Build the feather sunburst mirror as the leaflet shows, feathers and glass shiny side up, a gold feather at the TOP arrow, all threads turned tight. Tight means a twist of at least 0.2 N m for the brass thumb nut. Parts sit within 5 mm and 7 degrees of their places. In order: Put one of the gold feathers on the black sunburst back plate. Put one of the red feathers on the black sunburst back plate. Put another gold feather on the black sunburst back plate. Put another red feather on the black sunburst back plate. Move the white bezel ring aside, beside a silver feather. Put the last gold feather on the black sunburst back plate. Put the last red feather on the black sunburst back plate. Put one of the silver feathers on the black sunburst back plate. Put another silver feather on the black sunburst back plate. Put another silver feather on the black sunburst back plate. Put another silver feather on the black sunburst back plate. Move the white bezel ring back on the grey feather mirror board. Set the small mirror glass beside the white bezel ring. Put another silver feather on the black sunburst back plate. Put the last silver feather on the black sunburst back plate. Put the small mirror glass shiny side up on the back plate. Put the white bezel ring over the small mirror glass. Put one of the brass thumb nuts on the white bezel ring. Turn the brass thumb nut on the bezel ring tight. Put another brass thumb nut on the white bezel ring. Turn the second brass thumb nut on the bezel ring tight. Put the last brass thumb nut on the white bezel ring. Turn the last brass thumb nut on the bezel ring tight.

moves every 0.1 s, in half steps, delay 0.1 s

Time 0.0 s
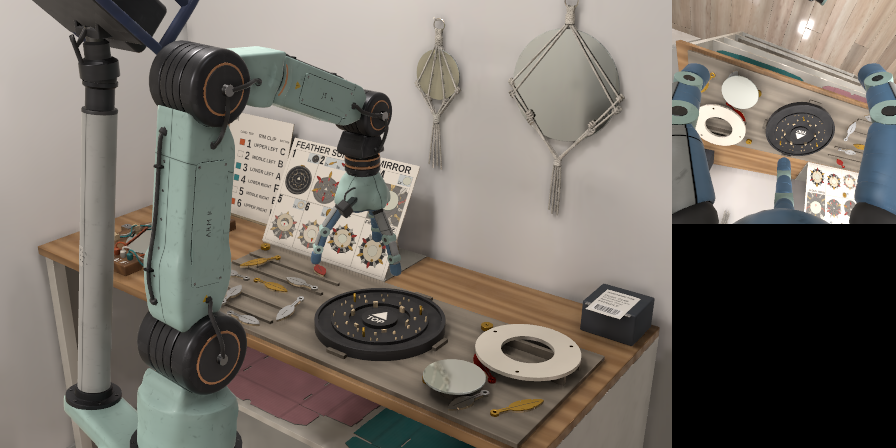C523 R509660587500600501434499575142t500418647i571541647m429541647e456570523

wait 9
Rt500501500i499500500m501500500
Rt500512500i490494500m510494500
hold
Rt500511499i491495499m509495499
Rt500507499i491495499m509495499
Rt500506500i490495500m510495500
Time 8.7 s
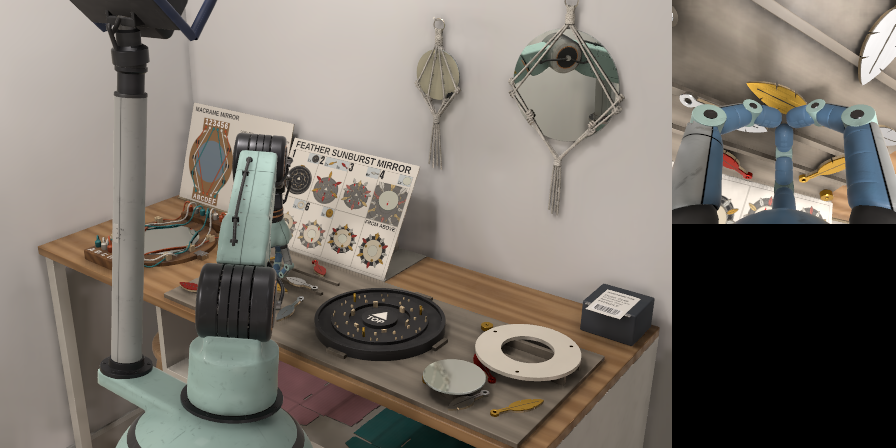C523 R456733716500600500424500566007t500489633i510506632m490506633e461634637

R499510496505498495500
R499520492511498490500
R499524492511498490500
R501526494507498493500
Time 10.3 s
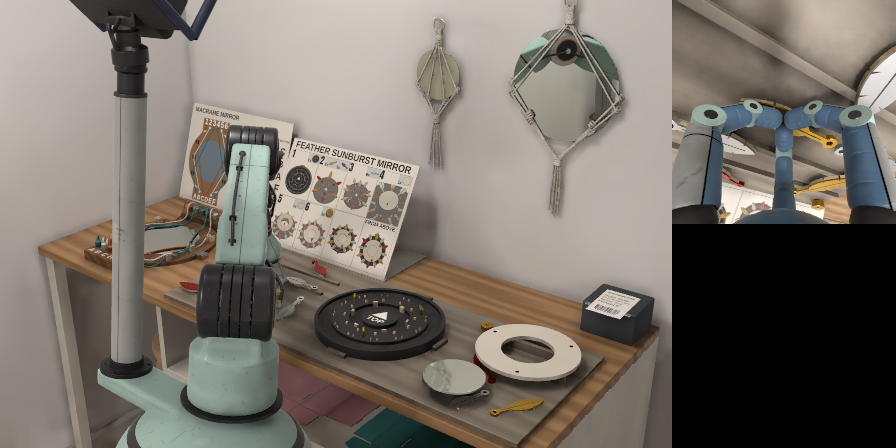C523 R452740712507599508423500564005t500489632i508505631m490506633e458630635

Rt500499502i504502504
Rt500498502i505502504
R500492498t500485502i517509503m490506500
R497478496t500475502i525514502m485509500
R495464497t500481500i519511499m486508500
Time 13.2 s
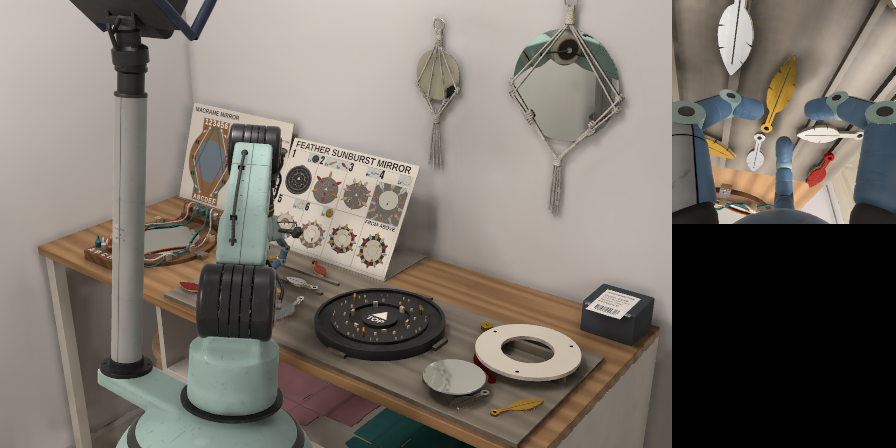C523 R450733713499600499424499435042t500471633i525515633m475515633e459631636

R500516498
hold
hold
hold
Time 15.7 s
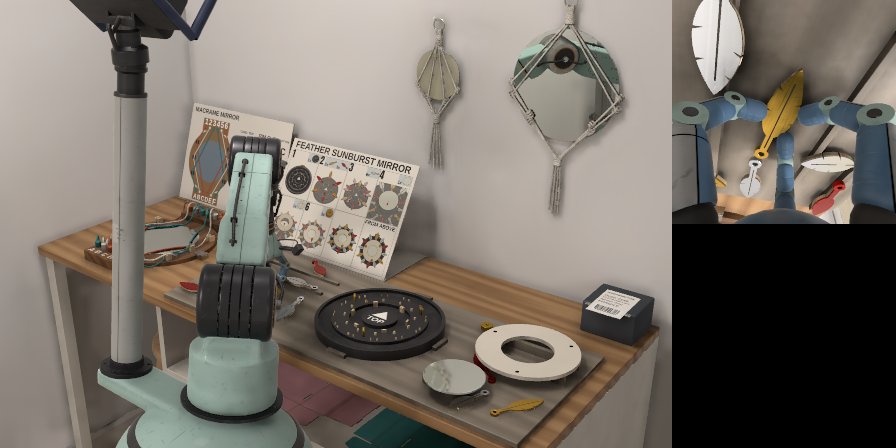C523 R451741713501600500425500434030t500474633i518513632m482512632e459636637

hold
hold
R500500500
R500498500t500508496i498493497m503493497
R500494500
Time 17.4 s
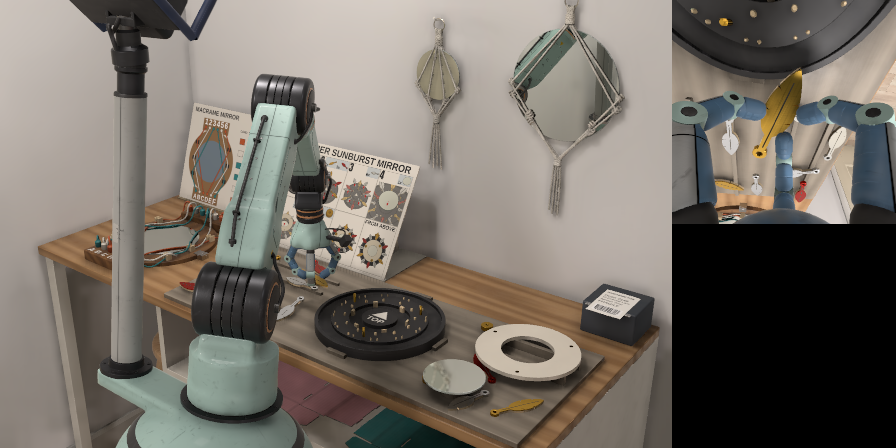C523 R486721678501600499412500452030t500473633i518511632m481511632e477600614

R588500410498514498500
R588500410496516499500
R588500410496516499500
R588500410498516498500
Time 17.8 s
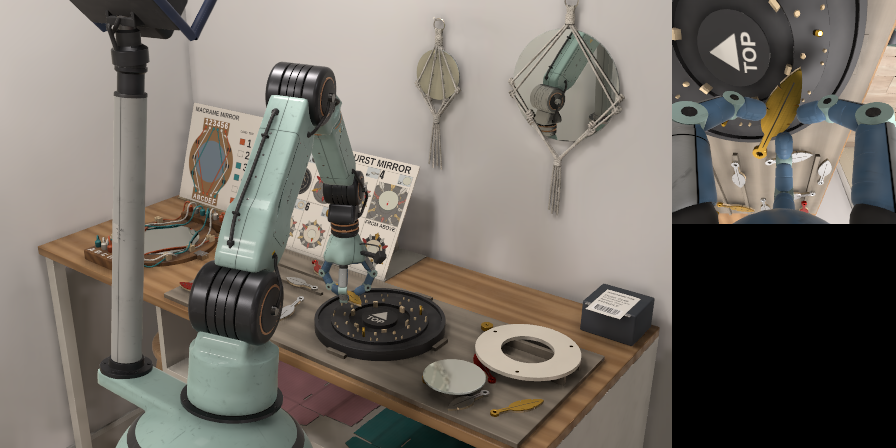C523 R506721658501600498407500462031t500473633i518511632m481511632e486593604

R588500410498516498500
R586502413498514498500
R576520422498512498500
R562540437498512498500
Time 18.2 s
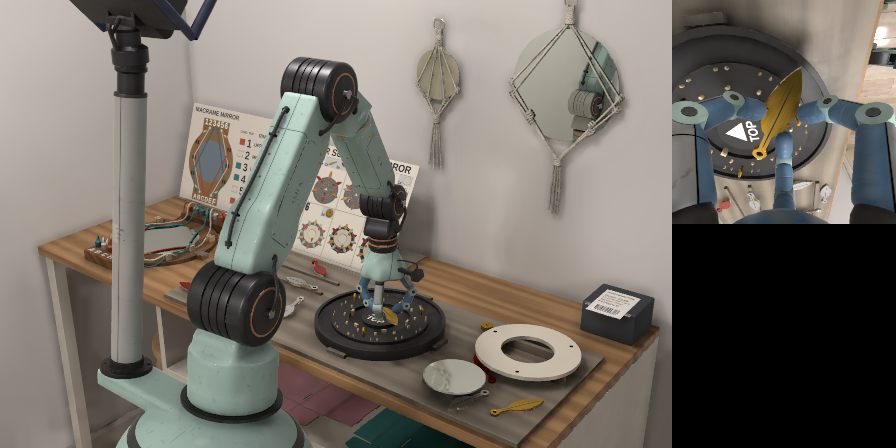C523 R524723639501600497404500473031t500473633i519511632m481511632e494591596

R537548464
R514546486
R502528498
hold
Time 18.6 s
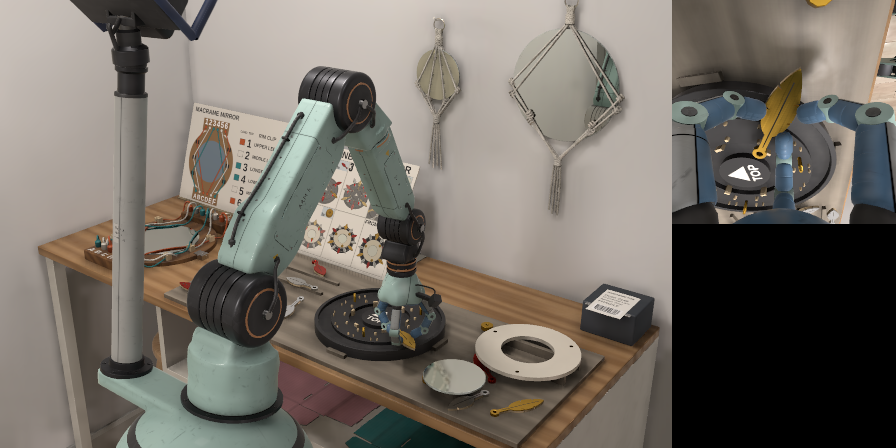C523 R529732634501600496403500476031t500473633i519511632m481511632e499596598

hold
hold
R503506504498498498500
R505510505495498497500
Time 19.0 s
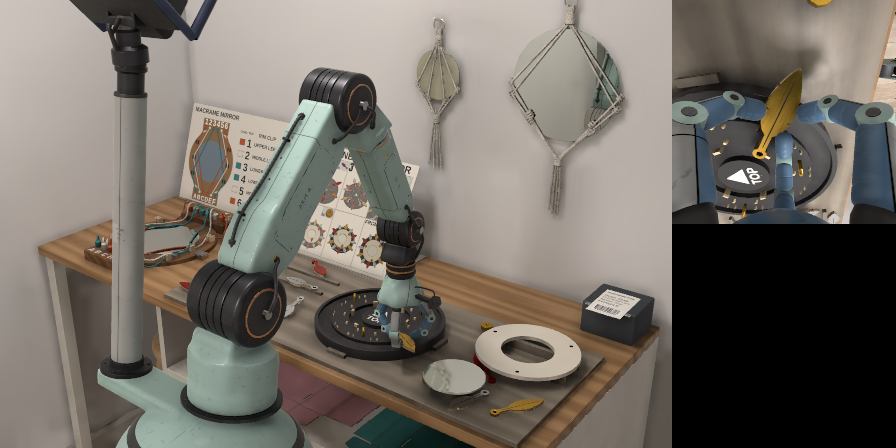C523 R529732634502600496403501475031t500473633i519511632m481511632e500596599

R503510506
R501508504
R498506502
R498506502
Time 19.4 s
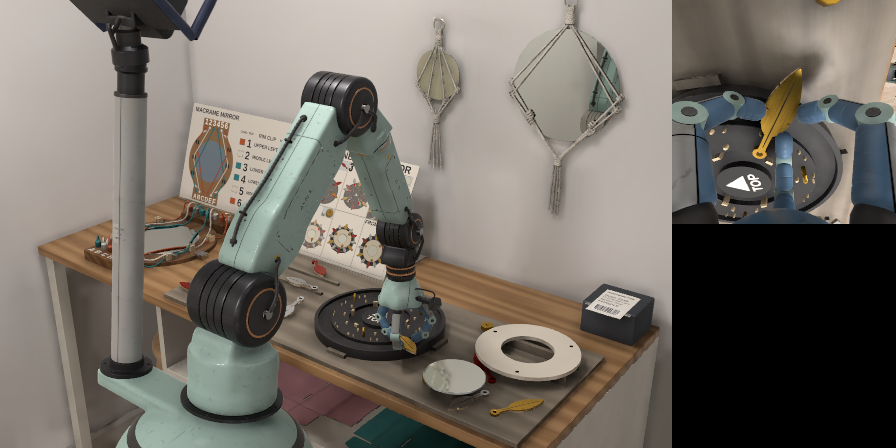C523 R530734635503600494403501475031t500473633i519511632m481511632e500598601

hold
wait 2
Rt500505497i499497499m501497499
Rt500501500i499500500m501500500
Rt500498500i502501500m498501500
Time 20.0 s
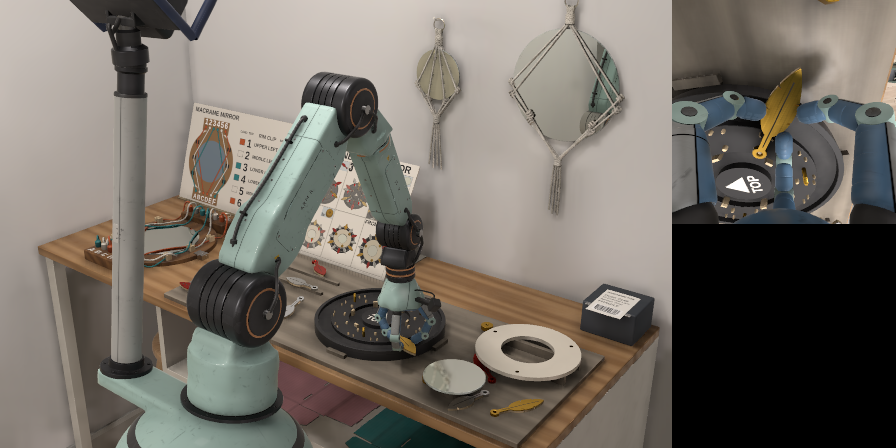C523 R530734635503600494403501475031t500473633i519511633m481511632e500598601

Rt500495500i504502500m496502500
Rt500494500i505503500m495503500
Rt500498499i505503500m495503500
Rt500501499
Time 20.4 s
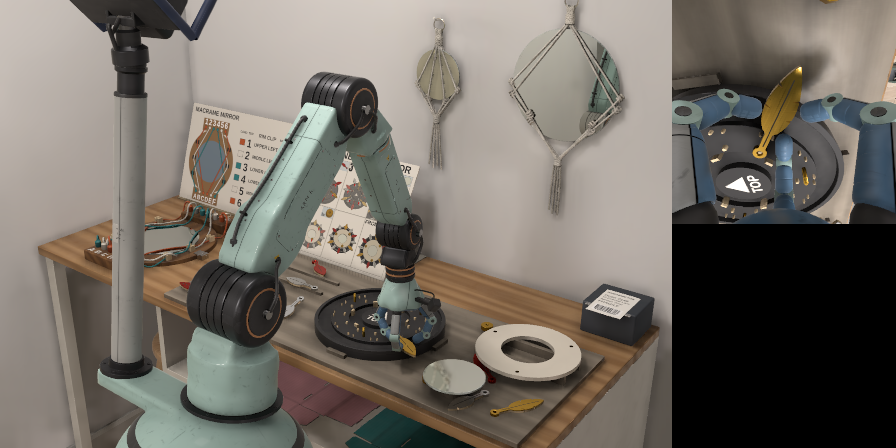C523 R530734635503600494403501475041t500468633i523514633m477513632e500598601

Rt500503499
Ri501500500
hold
hold
R500482500502500502500t500499500i502501500m498501500
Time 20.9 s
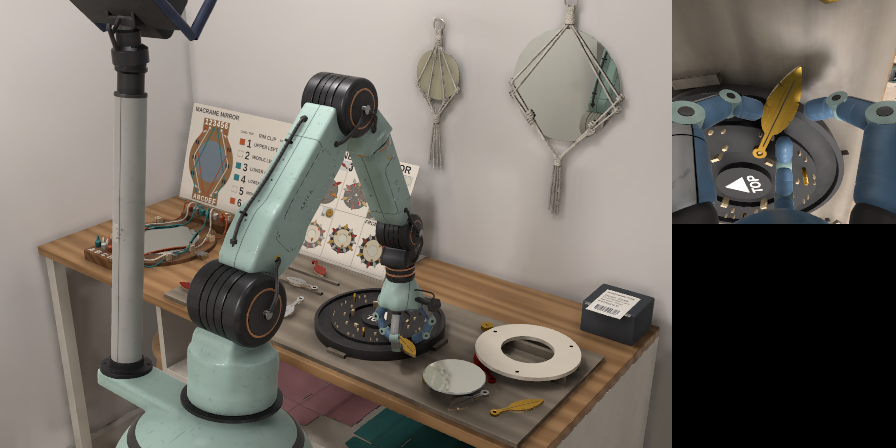C523 R530734635503600494403501475042t500471632i525514633m475514632e500598601

R500460502503500504500
R498442502505500503500
R499434504507500503500
R498442502507500503500
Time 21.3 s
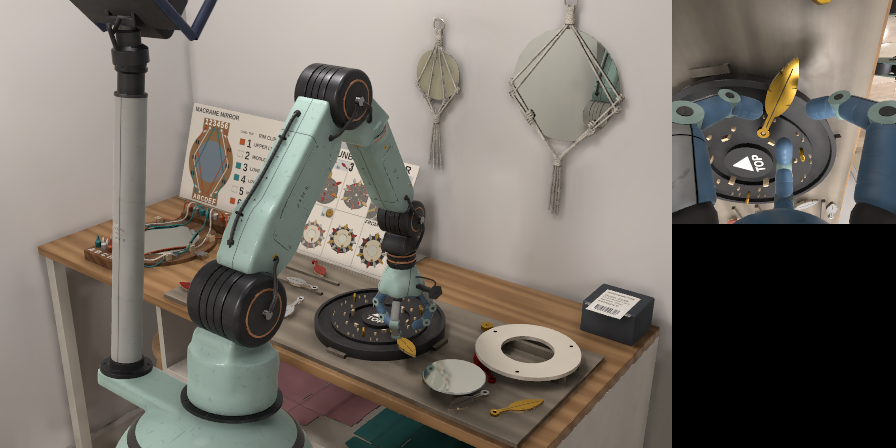C523 R529723636501600498403500475045t500470632i527515633m474515632e496591595

R500458502
R500480502
hold
R500500500
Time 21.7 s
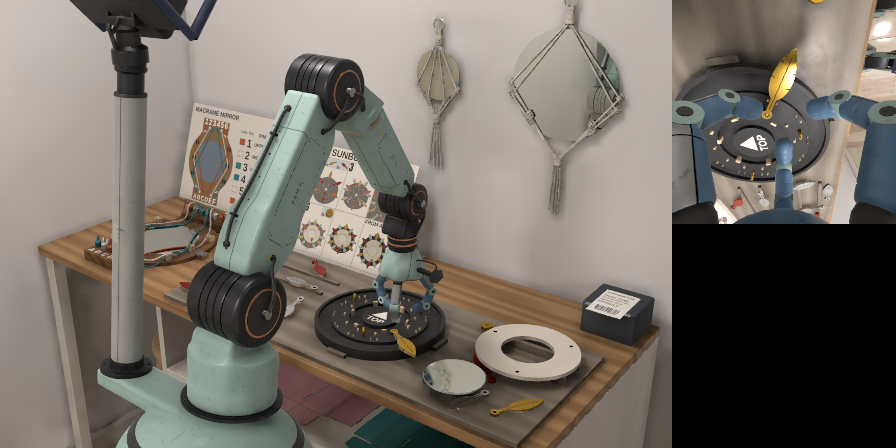C523 R529717636500600499403500475045t500470632i527516633m473515632e494588592

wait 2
B500502500
B500506500
B500511500
B500515500
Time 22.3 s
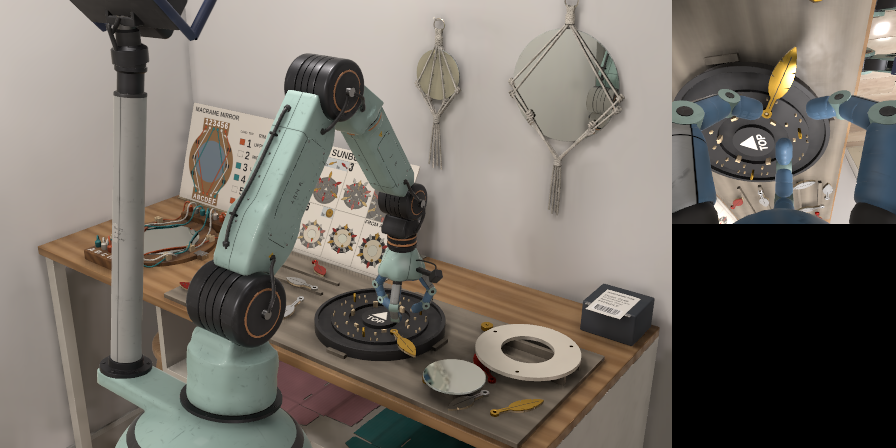C523 R528717637500600500403500475045t500470632i527516633m473515632e492588593

B500519500
B500523500
B500527500
B500530501
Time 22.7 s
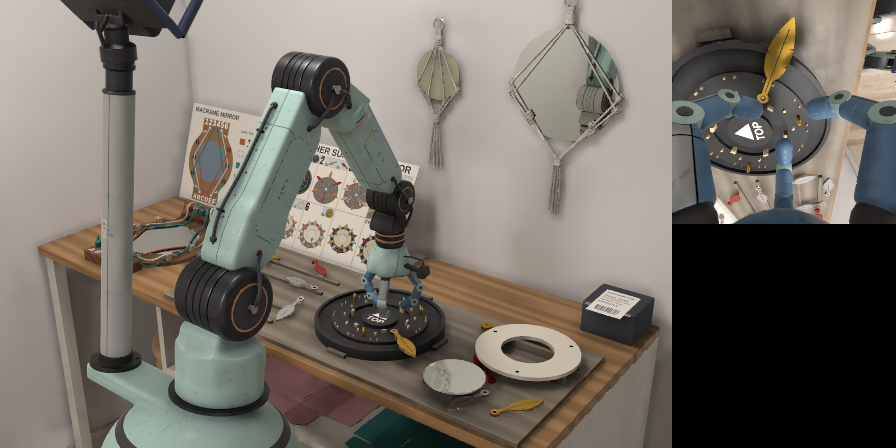C523 R521717643500600500403500475045t500470632i527516633m473515632e485588599

B500532501
B500534500
B500535500
B500536500
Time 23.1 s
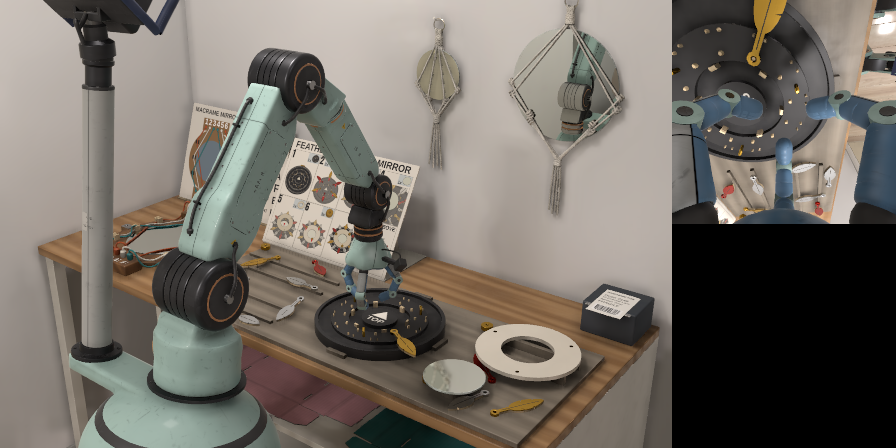C523 R510717652500600499403500475045t500470632i527516633m473515632e473588609

B499537500
B499537500
B500536501
B500536501
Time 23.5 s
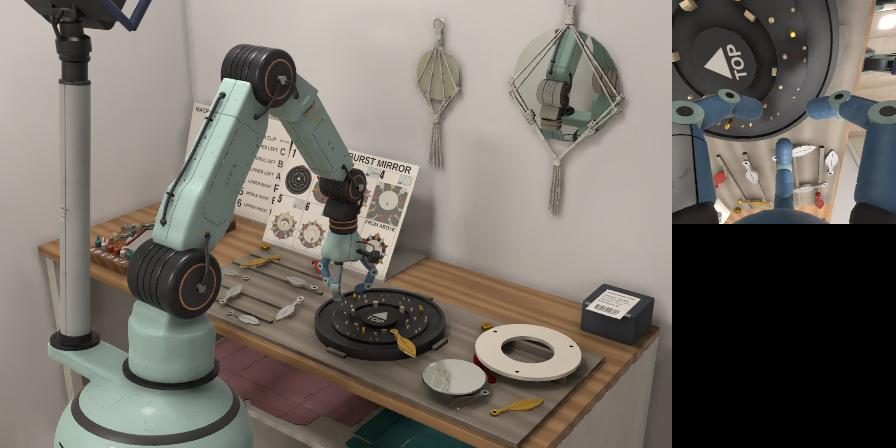C523 R496717662500600499403500475045t500470632i527516633m473515632e460588619

B500534500
B500532500
B500529500
B500526500
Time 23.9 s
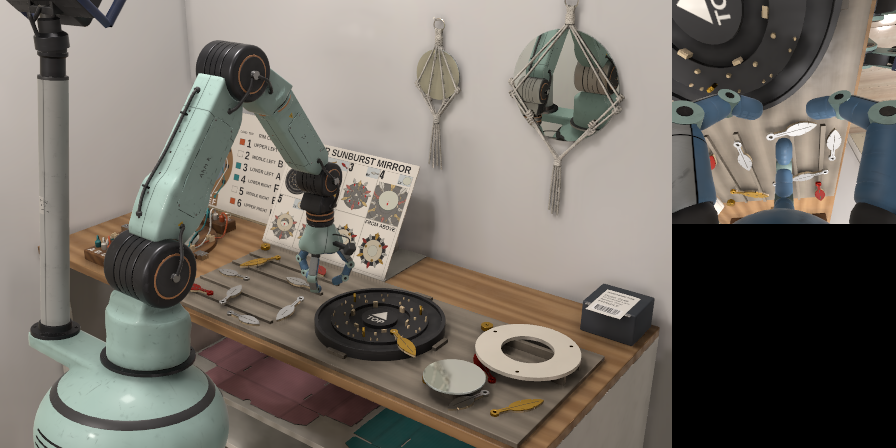C523 R485717672500600499403500474045t500470632i527516633m473515632e449588628

B500522500
B500519500
B500515500
B500510500
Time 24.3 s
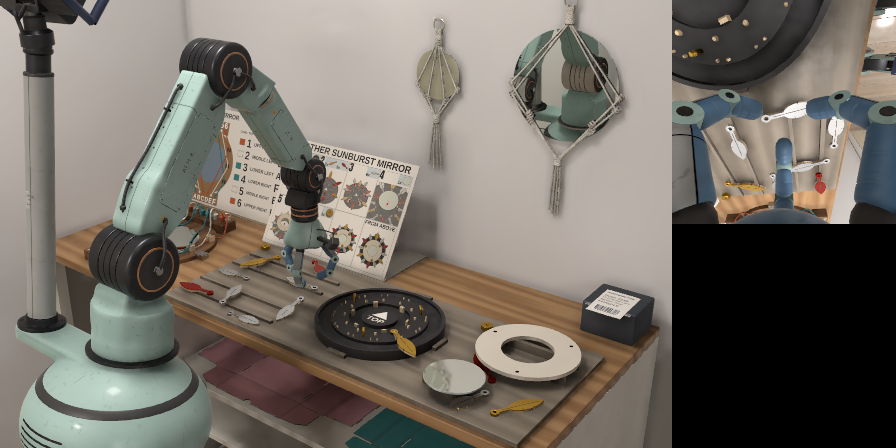C523 R477717677500600499403500474045t500470632i527516633m473515632e442588633

B500506500
hold
hold
R503502520500502500500
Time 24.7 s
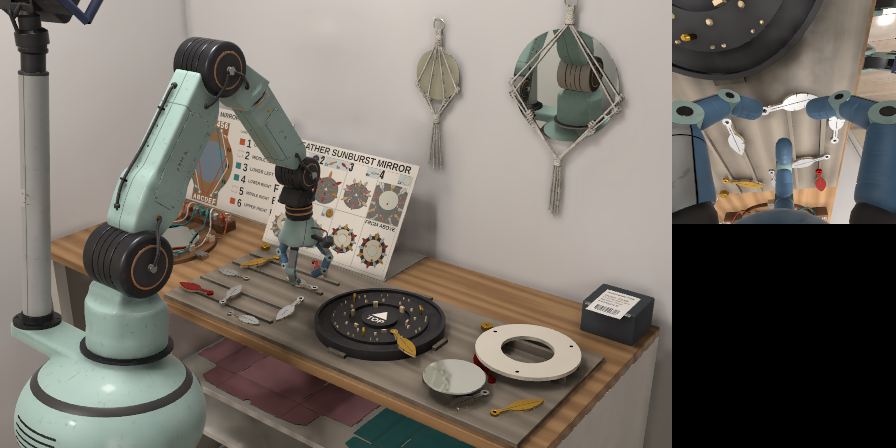C523 R476717679500600499403500474045t500470632i527516633m473515632e441588634

R507502546498504502500
R510504569496506503500
R513506589496506503500
R515506603496508503500
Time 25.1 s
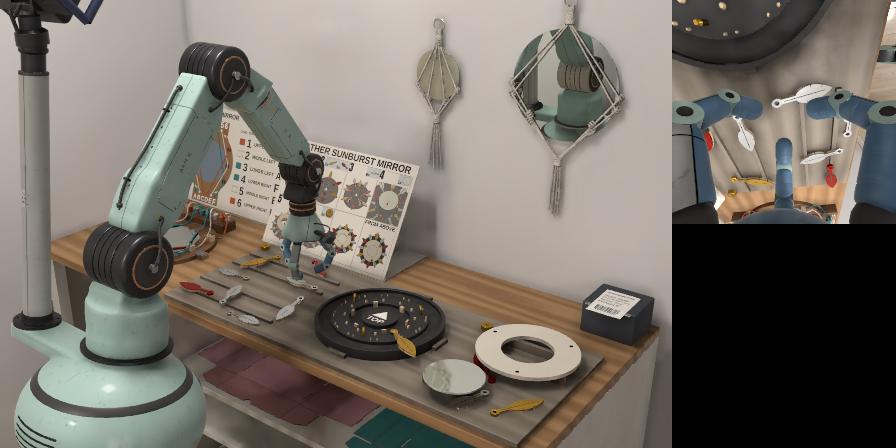C523 R477718690498600498403498478045t500470632i527516633m473515632e444595642

R516506613496510503500
R517506615495510505500
R516506613495508505500
R516510613496510503500
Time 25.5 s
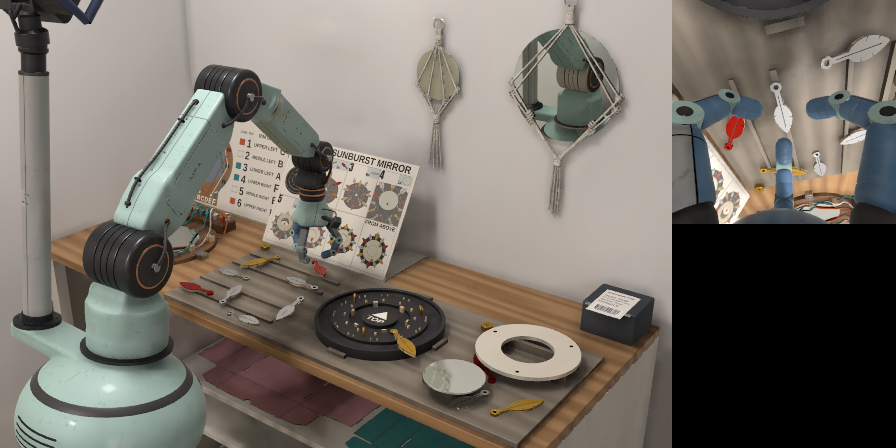C523 R481719715495600493401494485045t500470632i527516633m473515632e447612657

R516516609496510503500
R510536585498508502500
R506556558
R502556528502502500500
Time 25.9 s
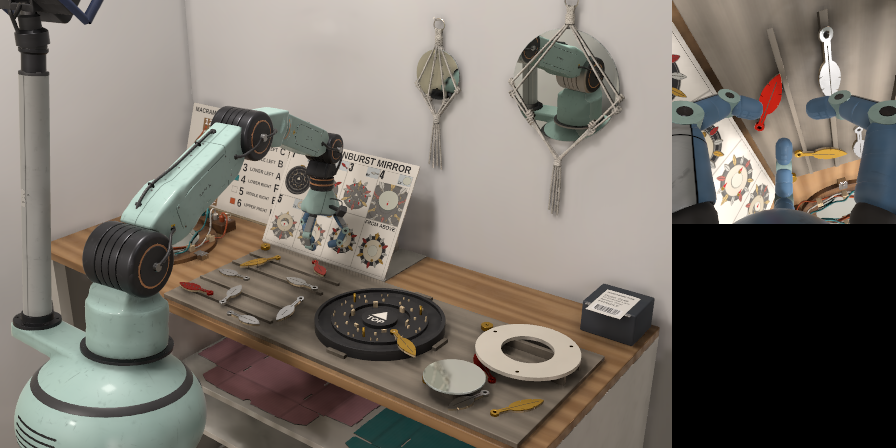C523 R483725735492599490401491491045t500470632i527516633m473515632e450637669

R499544508
R500524500
hold
hold
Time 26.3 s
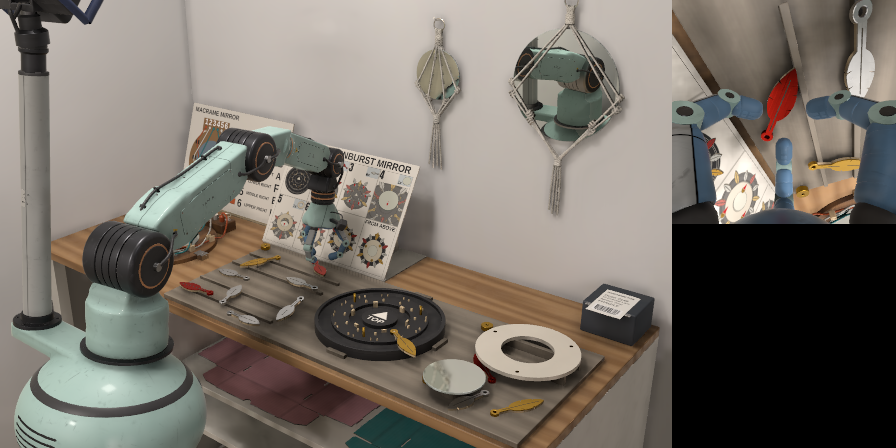C523 R483733737492599490401491492045t500470632i527516633m473515632e450642670

hold
R498508500500498500500
R496518501500496498500
R496526499
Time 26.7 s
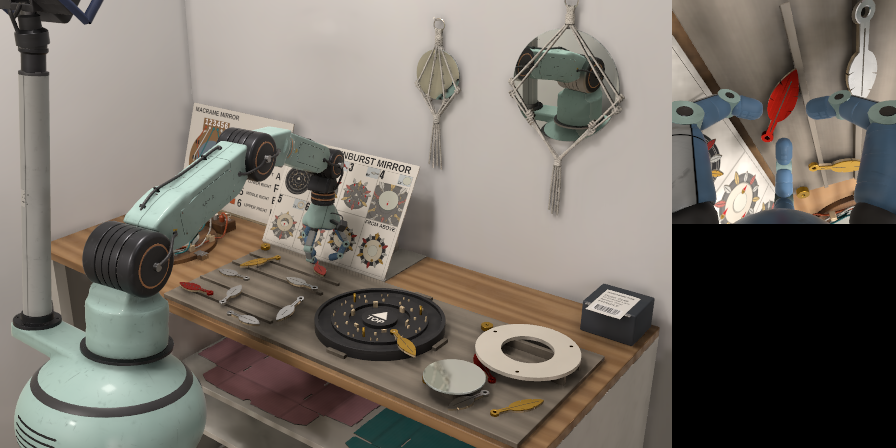C523 R483734737492599491401491491045t500470632i527516633m473515632e450642670

R496526499500498500500
R496522499
R498518500
hold
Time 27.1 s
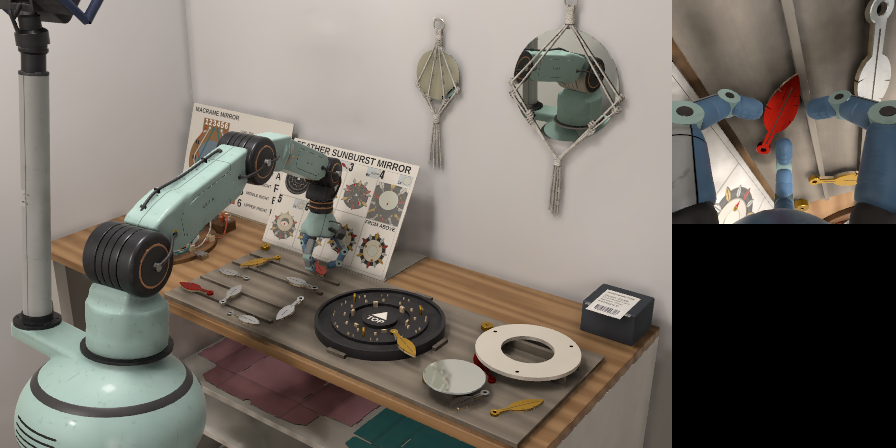C523 R482739737493599490401492489045t500470632i527516633m473515632e450645671

hold
hold
hold
Rt500506500i496497500m504498500
hold
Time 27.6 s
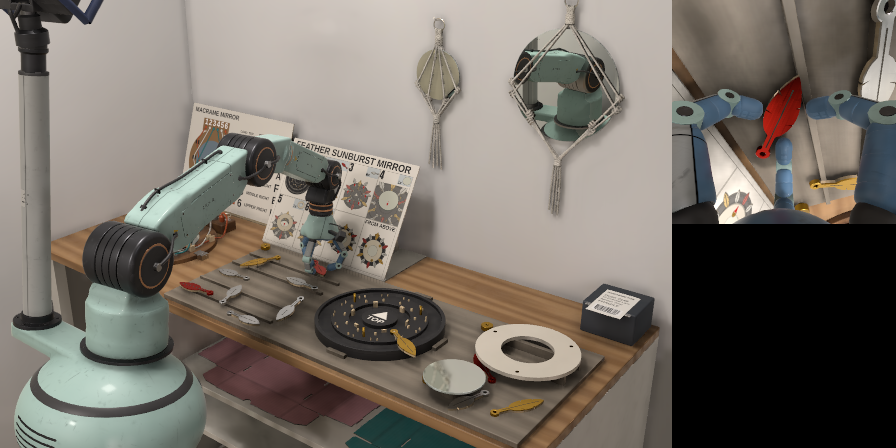C523 R482740737493599490401492489044t500471632i526515633m474515632e450645671

Ri496497500
Rt500504500i495498500m504498500
Ri495498500m504498500
Rt500498500i499500500m504498500
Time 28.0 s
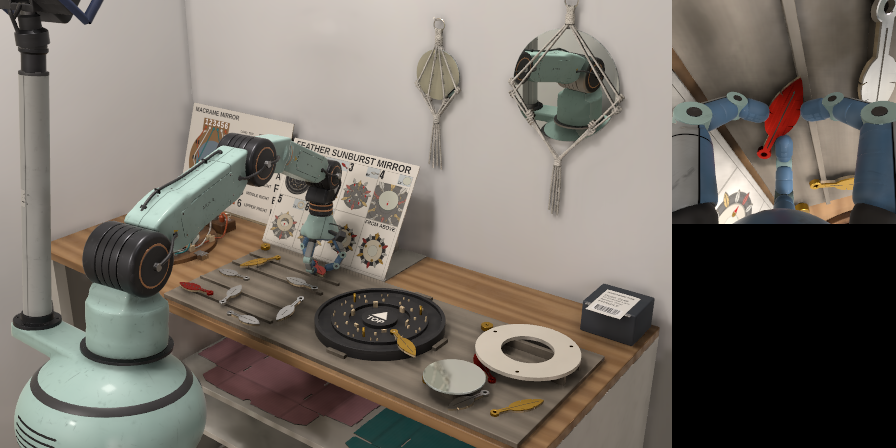C523 R482740737493599490401492489033t500476633i522513633m478513633e450645671

Rt500499499i498498498m501499499
R500502500t500502498i495496496m503497497
Rt500505498i493496496m505496497
Rt500505498m505496497
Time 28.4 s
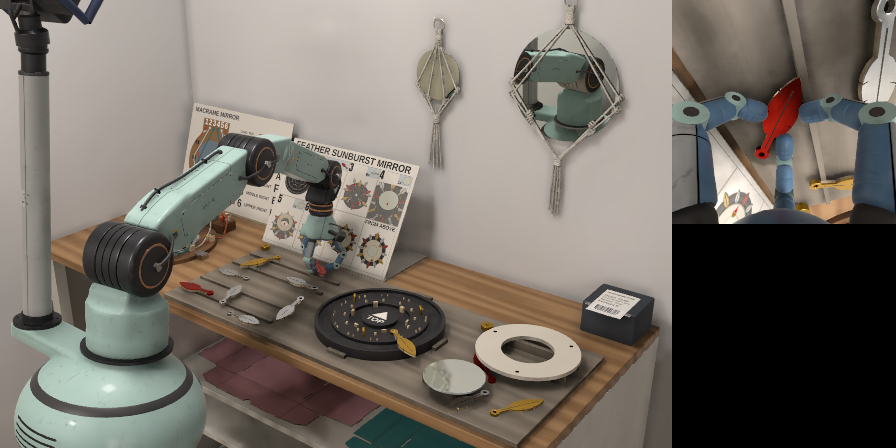C523 R482740737493599490401492489032t500475632i520512632m480512631e450645671

Rt500506497i494495497m506496497
hold
Rt500506497i498495498m503496498
Ri499495499
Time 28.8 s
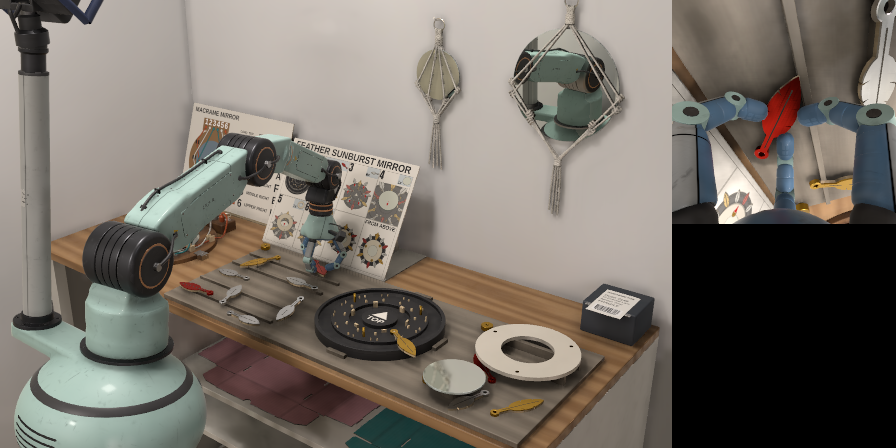C523 R482740737493599490401492489030t500474633i517513631m482512631e450645671

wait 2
R500500500
hold
R500498500
R502484502t500507496i499494498m502495498
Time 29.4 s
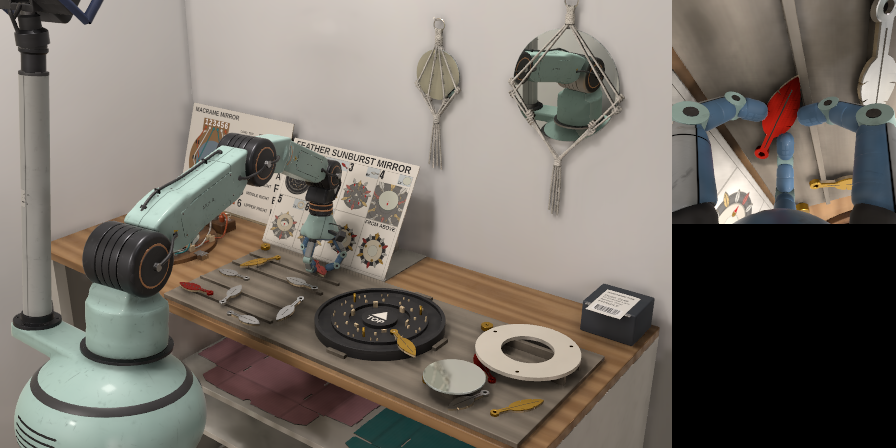C523 R482740737493599490401492489030t500474633i517512632m482512631e450645671

R503462504
R505436495
R509412480
R513420452500510498500i500494499m501495499
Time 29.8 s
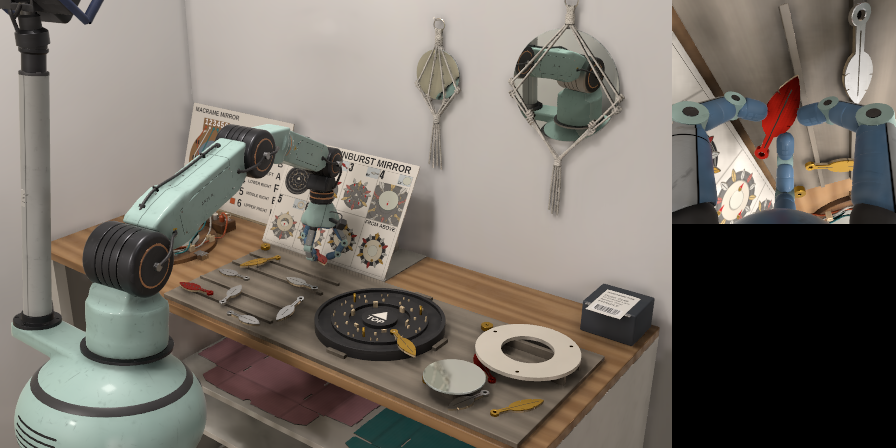C523 R483727736493599491401492489030t500474633i517512631m482512631e450635668

R516454413499528494500
R518482384499538494500
R516494376497536494500t500508495i498493498m503495498
R516498374497534494500m503494497
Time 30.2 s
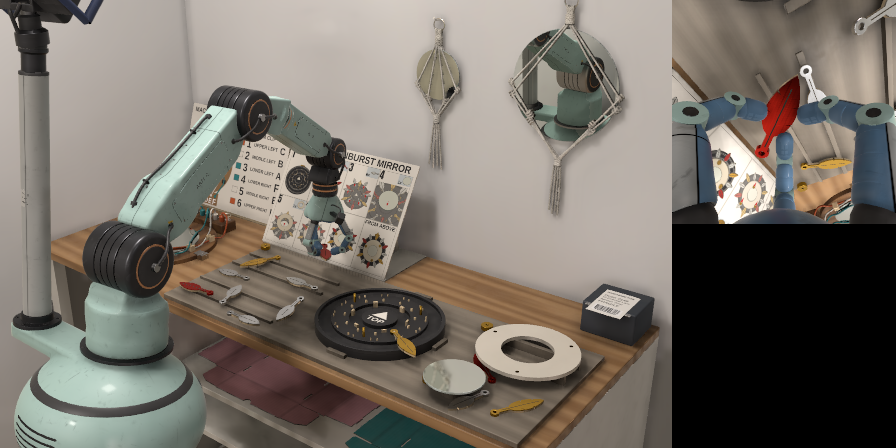C523 R487720713495600492401496514030t500474633i518512632m481512632e450612655

R516500372499534496500
R516500372499534496500
R516500372497534494500
R516500374497534494500
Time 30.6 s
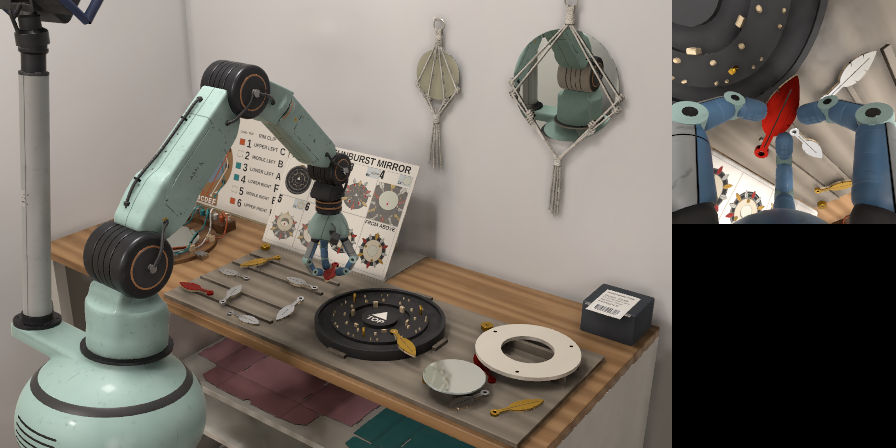C523 R491720685497600493408500539030t500474633i518512632m481511632e450598641

R516500374499534494500
R516500372499534496500
R516500374499534496500
R516510385499532494500
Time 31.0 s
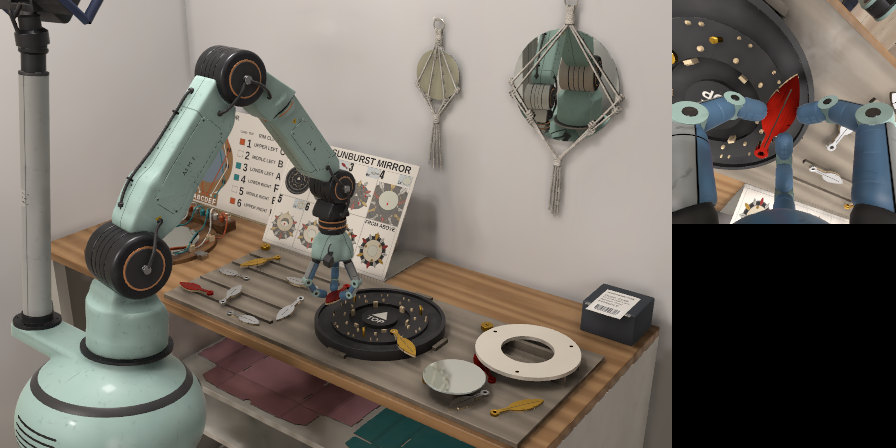C523 R495720657499600494421503562030t500474633i518512632m481511632e451590628

R512530403499526496500
R509546434498518498500
R505550467i500494498m501495498
R503538490i499494498m502495498
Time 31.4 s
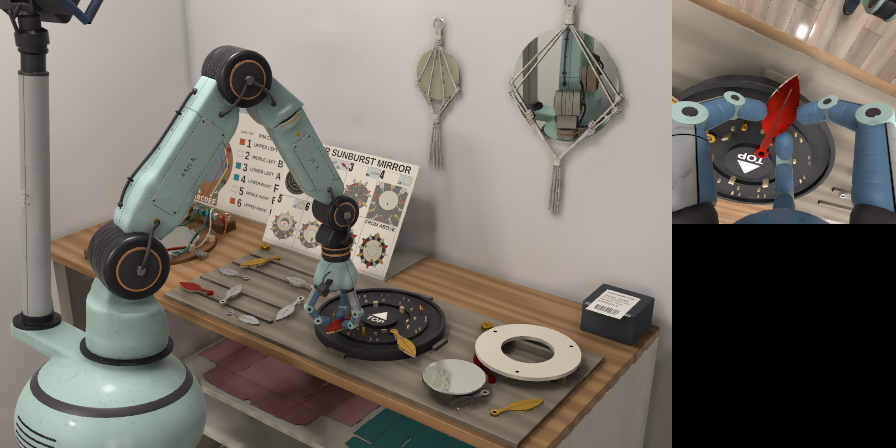C523 R497729641500600494431504572030t500474633i518512632m481511632e456592624

R500516498t500508496i500495499m501496499
hold
hold
R503508504502500502500t500508495
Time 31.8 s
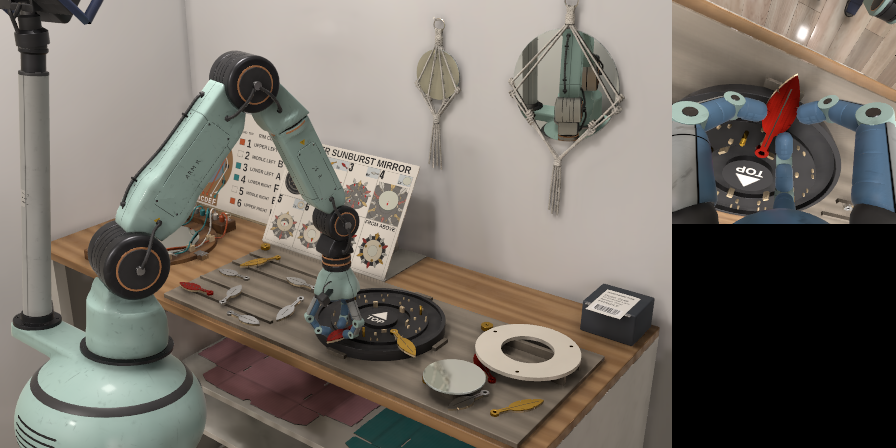C523 R497731641500600494431505572031t500474633i518512633m481511632e457593625

R505514505505500503500
R505512503503500504500
R502508502
R500506502
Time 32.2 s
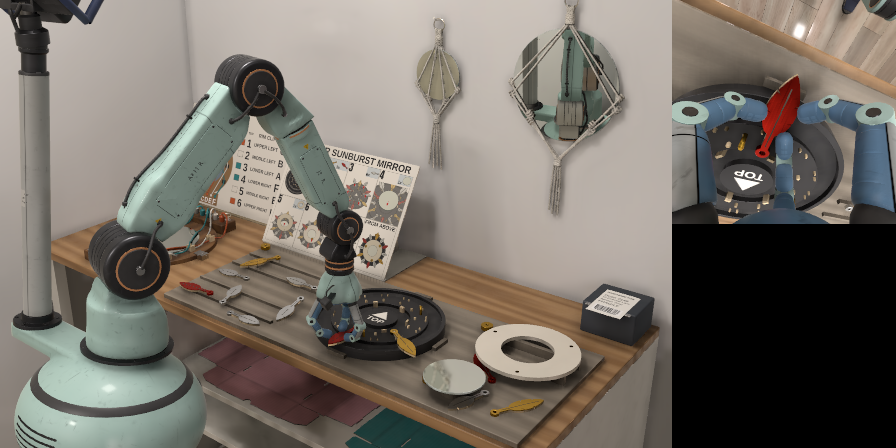C523 R498733642498600495431502572031t500474633i519512633m481511632e460595626

R500506502
hold
hold
Rt500507496i498494497m503495497
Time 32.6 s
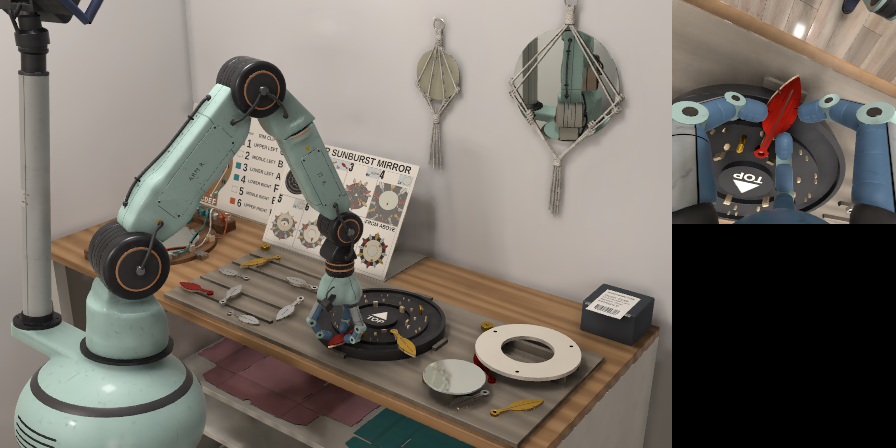C523 R498734642498600495431502572032t500475632i520512633m480511633e460596626

hold
Rt500505497i498496498m502496498
Rt500502499i499499499m501499499
Rt500499500i501501500m499501500
Rt500497500i503502500m497502500
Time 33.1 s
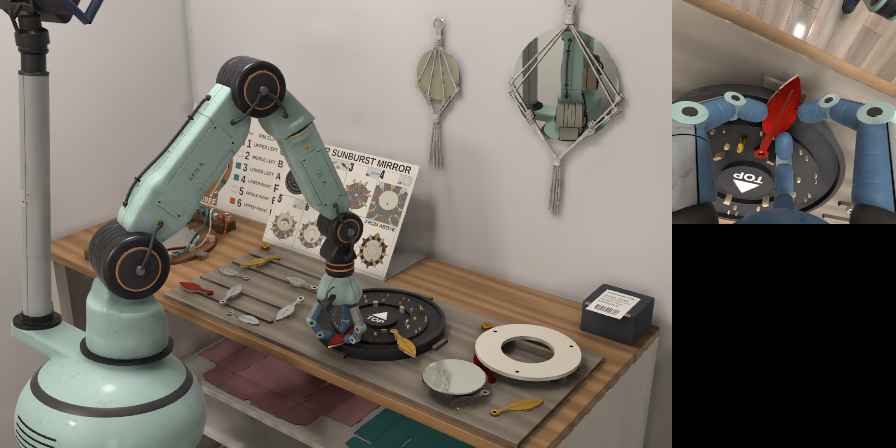C523 R498734642498600495431502572032t500474632i520512633m480511632e460596626

Rt500495500i505503500m495503500
Rt500497500i505503500
hold
Ri502500500
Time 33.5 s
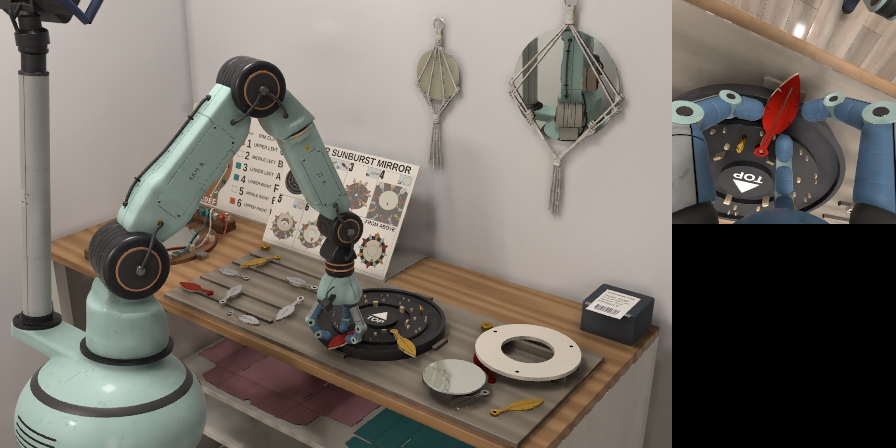C523 R498734642498600495431502572041t500470632i524515633m476514632e460596626

hold
hold
R500480502t500499500i501501499m498501500
R499456508
R488438528500502500500i501501500
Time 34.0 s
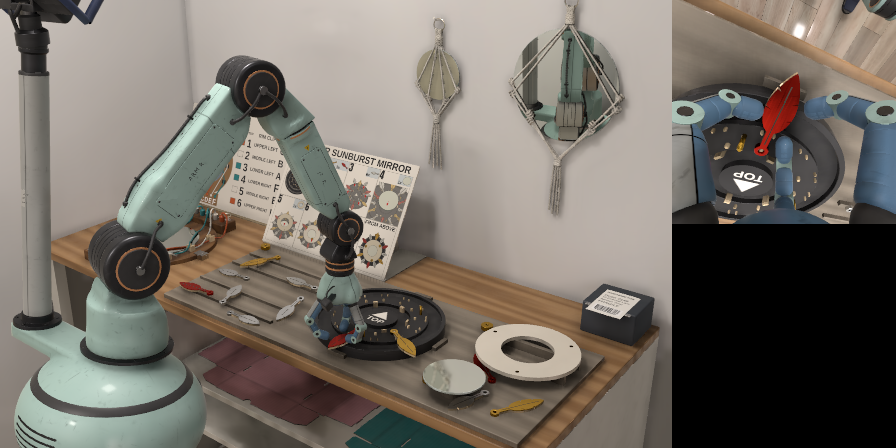C523 R498731643498600495431502572043t500470632i526515633m475515632e457593625

R475438552500504500500
R463458578502508500500
R454484598502514500500
R449496606502514500500
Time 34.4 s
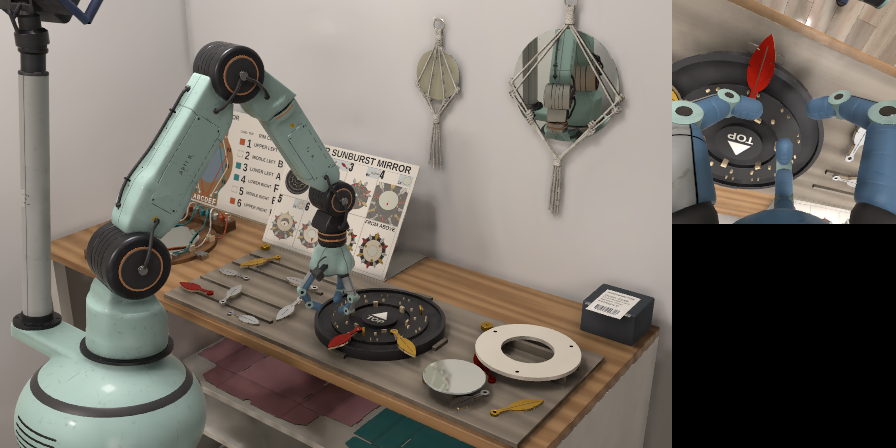C523 R491720656499600496434502575045t500470632i527515633m473515632e448589628

R447500607502512500500
R448500604502512500500
R449500606502512500500
R447502607502512500500
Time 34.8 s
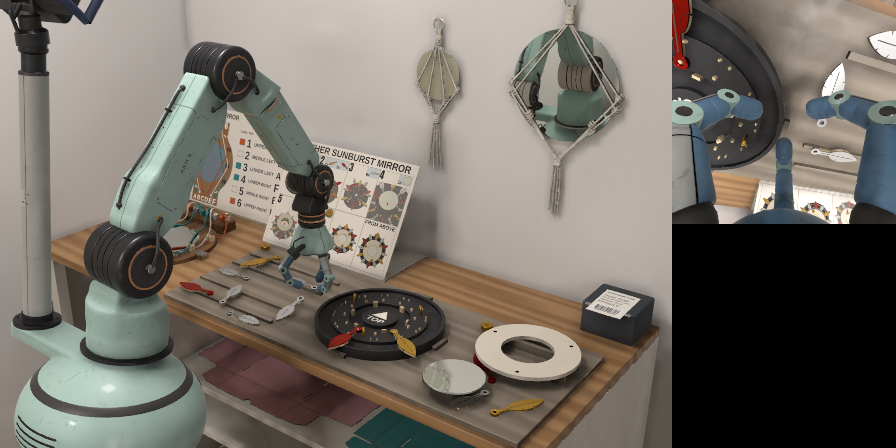C523 R480720679499600496442502581045t500470632i527515633m473515632e444592638

R447502607504512499500
R447500607504512499500
R448500604502512502500
R448500604502512502500
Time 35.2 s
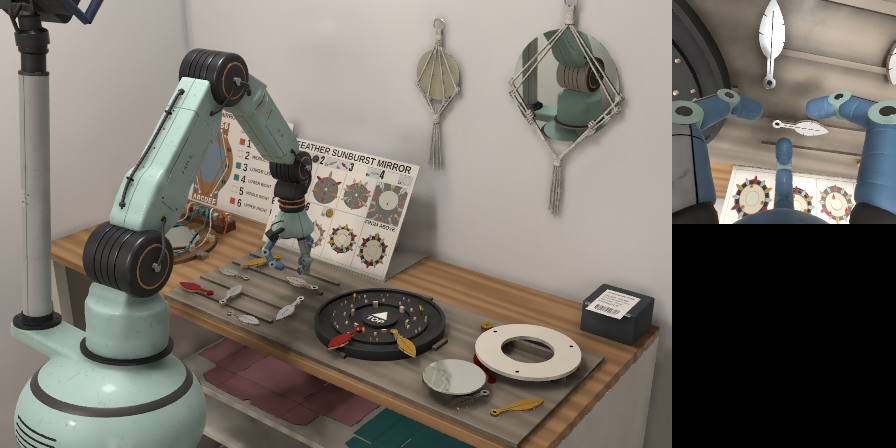C523 R468720703500600497450502586045t500470632i527515633m473515632e439598649

R447500607504512499500
R447500607504512499500
R448502604504512499500
R448502604504512499500
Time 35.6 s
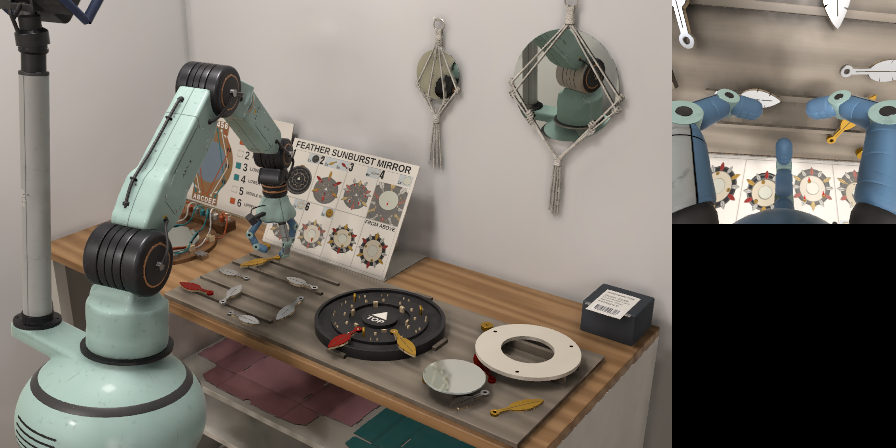C523 R456720726500600499458501591045t500470632i527515633m473515632e434608661

R450506602502512500500
R458528587502510500500
R469550565502506500500
R483554535
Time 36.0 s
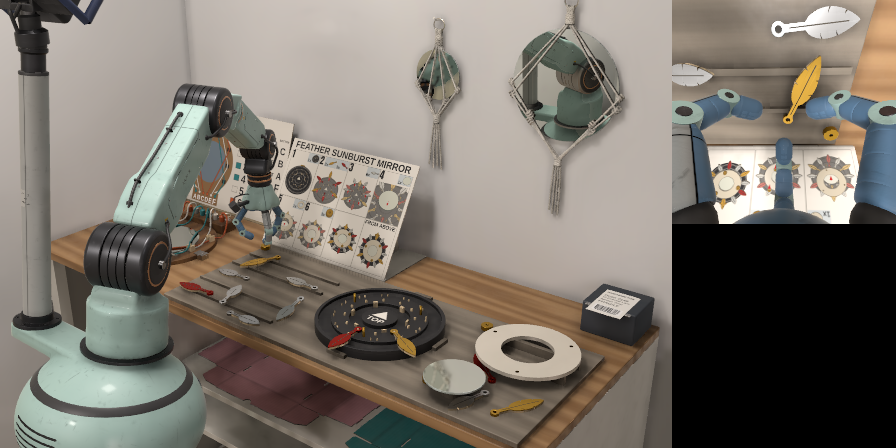C523 R445724746500600499466501594045t500470632i527515633m473515632e429624672

R495544511
R500524502
hold
R500500500502500500500
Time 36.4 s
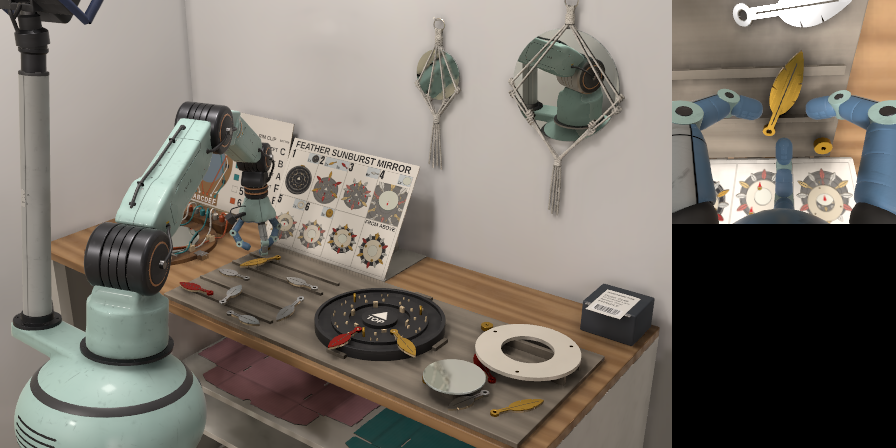C523 R444732749500600499466500594045t500470632i527515633m473515632e429628674

hold
hold
R495508497500498500500
R491518493
